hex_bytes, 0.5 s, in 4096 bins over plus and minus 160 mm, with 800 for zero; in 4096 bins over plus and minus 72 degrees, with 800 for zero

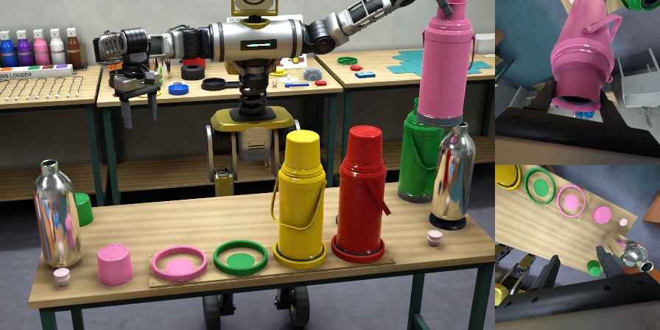R -288 564 1545, 0 100 0, -71 0 -70, 68. L 542 314 1693, 49 82 -30, 53 0 85, 72. Base. Camera 973, -1 41 91, 100 1 0

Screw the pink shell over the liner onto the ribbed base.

80080080080080080061B646A1E9A56938025F36EF800800800
